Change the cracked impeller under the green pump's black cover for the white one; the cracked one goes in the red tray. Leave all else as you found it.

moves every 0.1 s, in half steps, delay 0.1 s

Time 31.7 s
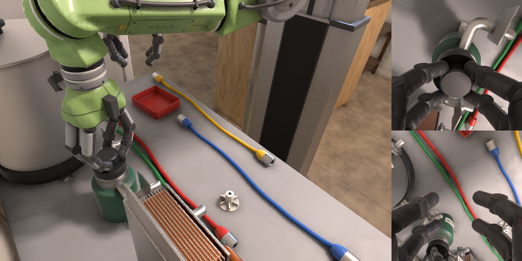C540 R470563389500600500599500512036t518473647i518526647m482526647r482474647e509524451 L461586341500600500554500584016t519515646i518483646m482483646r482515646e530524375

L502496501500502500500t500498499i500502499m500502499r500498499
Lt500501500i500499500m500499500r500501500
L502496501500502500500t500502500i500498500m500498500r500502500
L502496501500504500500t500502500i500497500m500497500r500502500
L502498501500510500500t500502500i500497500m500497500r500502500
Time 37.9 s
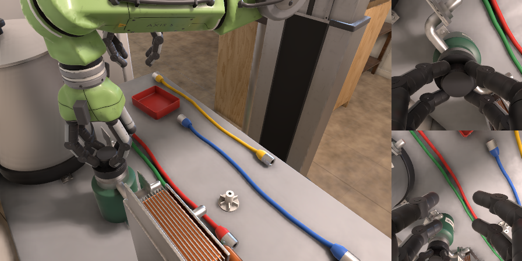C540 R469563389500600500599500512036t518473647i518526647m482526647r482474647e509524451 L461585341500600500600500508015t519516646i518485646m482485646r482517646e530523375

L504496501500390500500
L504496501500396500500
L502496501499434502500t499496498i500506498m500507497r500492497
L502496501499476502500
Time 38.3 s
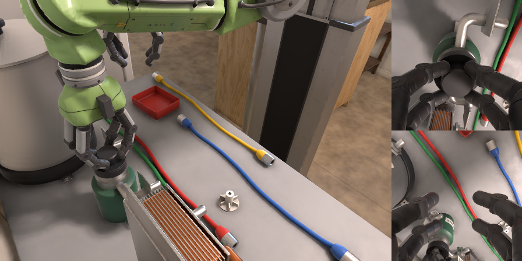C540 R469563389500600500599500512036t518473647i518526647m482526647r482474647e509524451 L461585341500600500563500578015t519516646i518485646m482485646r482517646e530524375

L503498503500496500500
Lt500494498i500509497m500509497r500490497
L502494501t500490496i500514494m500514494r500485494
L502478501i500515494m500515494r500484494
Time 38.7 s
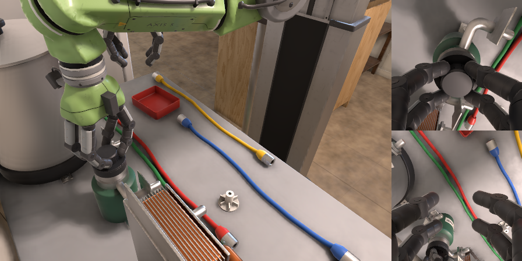C540 R470563389500600500599500512036t518473647i518526647m482526647r482474647e509524451 L461585341500600500554500584015t519516646i518484646m482484646r482517646e530524375

L506458500r500485494
L526442493500502500500t499492497i500513495m500513495r500486495
R503500499 L551438484500504500500
R500506485 L576448472500506500500
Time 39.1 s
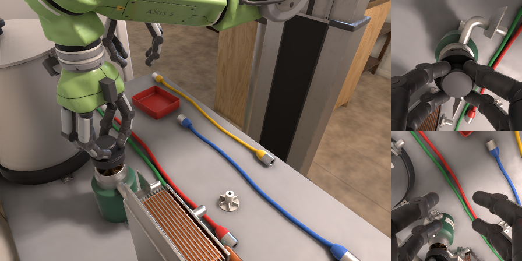C540 R469563389500600500599500512036t518473647i518526647m482526647r482474647e509524451 L462577340500600500555500584013t520514645i518485645m482485646r482516646e532525375

R496514466 L593462465501506498500t499493498i500512496m500512496r500487496
R490524443 L600470459501506498500i500511496m500511496r500488496
R488530427 L600474459501506498500t499494497
R484534419 L600478458501506496500t499495498i500509497m500509497r500490497
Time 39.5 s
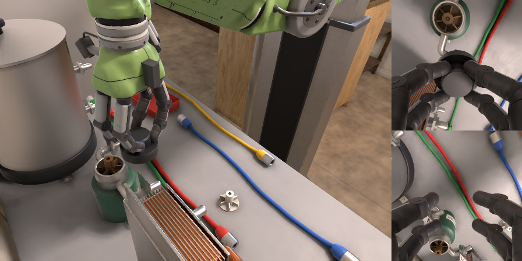C540 R468566382500600501599499512036t518473647i518526647m482526647r482474647e506525445 L480568333498600499558501581014t520515646i518485645m482485646r482516646e543530373

R483534418 L600480458501506496500t499496498i500507498m500507497r500492497
R483536418 L599482455501508496500i500506498
R485536417 L597484450501508496500i500507498
R484536419e479468434 L592490441501506498500i500508497m500508497r500491497
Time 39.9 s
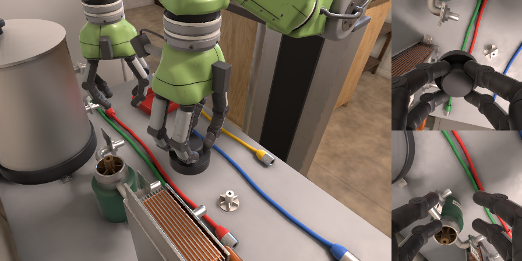C540 R464573366501600501599499512036t518473647i518526647m482526647r482474647e500524431 L498564325498600500561501579014t520515646i518485646m482485646r482517646e555530372

R487534424 L586496433501506498500t499494497i500510496m500510496r500489496
R490530438 L581498429499506497500t499493497i500511496m500511496
R493522457 L578498432499506497500r500488496
R495510479 L569498443501506498500t499491497i500514495m500514495r500485495
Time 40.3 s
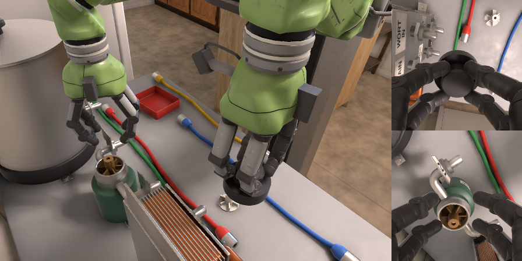C540 R461582348501600502599499512036t518473647i518526647m482526647r482474647e495517417 L519563309499600500566500575014t519515645i518485645m482485646r482517646e563528367

L553496458m500515494r500484494
L529496481498502499500
R500498504 L510496497t499492497i500513495m500513495r500486495
Lt499494497i500510496m500511496r500488496
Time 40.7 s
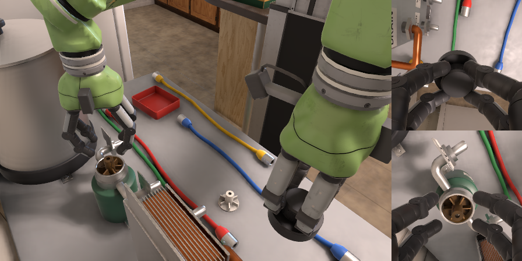C540 R460583345500600500599500512036t518473647i518526647m482526647r482474647e494515415 L530563299499600501568500573013t519515646i518485645m482485646r482516646e567527362

Lt499495498i500509497m500509497r500490497
Lt499496498i500508497m500508497r500491497
hold
R502496505 L500496504
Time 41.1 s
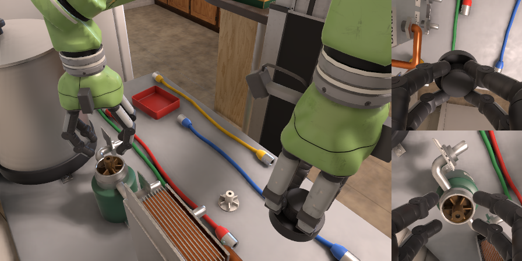C540 R460583345500600500599500512036t518473647i518526647m482526647r482474647e494515415 L530563299500600500568500573014t519515646i518485645m482485646r482517646e567527362

R502496507 L500496506t499494498i500509497m500510496r500489496
Lt499493497i500511496m500511495r500487495
Lt499492497m500512495
hold
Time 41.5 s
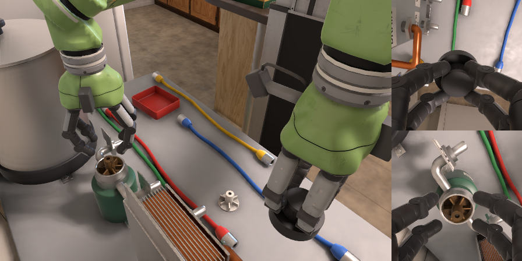C540 R460583345500600500599500512036t518473647i518526647m482526647r482474647e494516415 L530563299500600500568500573014t519515646i518485645m482485646r482517646e567527362

hold
R502508507t500505500i500495500m500495500r500505500
R501516509
R501520509t500505500i500495500m500495500r500505500 L500496504
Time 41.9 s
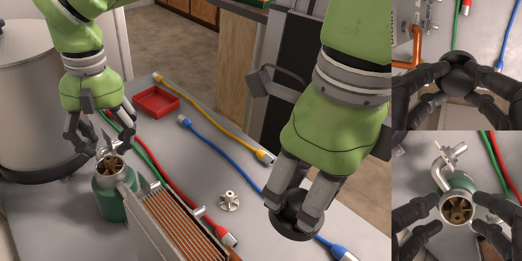C540 R460584345500600500599500512032t518476647i518524647m482524647r482476647e494516415 L530563299500600500568500573014t519515645i518485645m482485646r482516646e567527362

R502518507t500505500i500495500m500495500r500505500
R500516504t500505500i500495500m500495500r500505500
R500510504t500505500i500495500m500495500r500505500
R500504504t500505500i500495500m500495500r500505500
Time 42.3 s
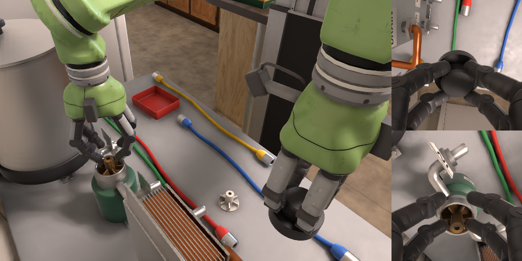C540 R460589346500600500599500512020t518482647i518518647m482518647r482482647e494518415 L530563299500600500568500573014t519515645i518485645m482485646r482516646e567527362

Rt500505500i500495500m500495500r500505500
Rt500505500i500495500m500495500r500505500
Rt500505500i500495500m500499500r500501500
Rt500505500i500495500
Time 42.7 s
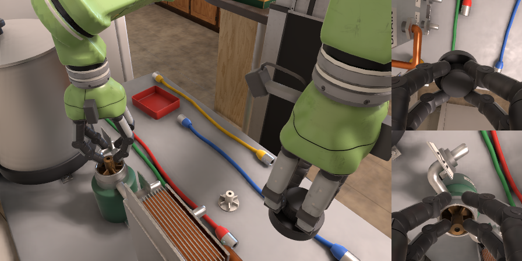C540 R460589346500600500599500512010t518487647i518513647m482515647r482485647e494518416 L530563299500600500568500573014t519515645i518485645m482485646r482516646e567527362

R501498503t500505500i500495500 Lt499494498m500511496
Rt500505500i500494500
Rt500501500i500498499m500497499r500503499
Rt500503498i500494497m500492497r500508497
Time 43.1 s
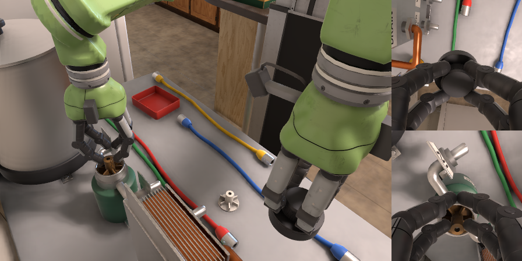C540 R460589346500600500599500512000t518494647i518508647m482515647r482485647e494518415 L530563299500600500568500573014t519515646i518485645m482485646r482516646e567527362

Rt500506496i500490494m500487495r500513495 Li499509497m499510496r499489496
Rt500508496i500488494m500485494r500515494 Lt499494498
Rt500501499i500497499m500494498r500506498 Lt499495498m499509496r499490496
R501494503 Li499508497m499509497
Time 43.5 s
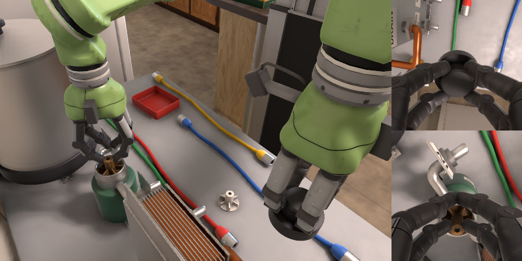C540 R460589346500600500599500512000t518494646i518506645m482513647r482487647e494518415 L530563299500600500568500573014t519515646i518485646m482485646r482516646e567527362

R501476503i500498499 Lm499508497r499490497
R502456507t500501499 Li499508497m499509497r499490497
R504440527500506500500 Lt499494498i499509497
R508434550500516500500t500502500i500497499 Li499509497r499489496
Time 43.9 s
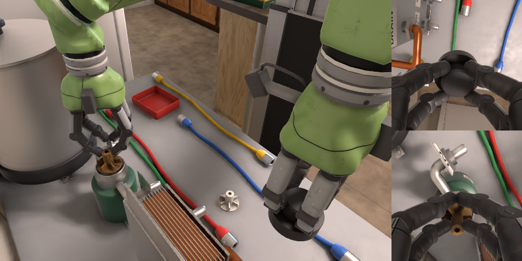C540 R460584346500600500599500512000t518493646i518506646m482514647r482486647e495517416 L530563299500600500568500573014t519515646i518485646m482485646r482517646e567527362

R514450580500522500500
R516472603501526498500
R518494614503530499500t500502499 Lt499495498i499508497m499509497r499490497
R516508614503530499500
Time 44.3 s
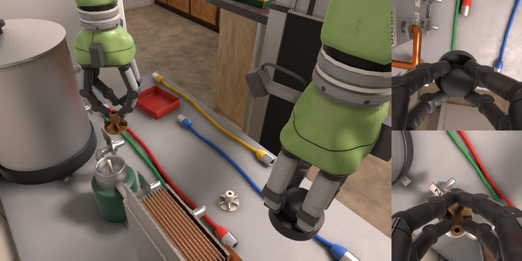C540 R463574364499600498600501494000t518493646i518507646m482514647r482486647e500522430 L530563299500600500568500573014t519515646i518485646m482485646r482516646e567527362

R515524611503530497500 Lt499496498i499507498m499508497r499491497
R512536606503530497500 Li499507498m499508497r499491497
R512548601503530499500 Li499507498m499507497r499492497
R509558598503530499500 Lt499494498i499509497m499509496r499490496
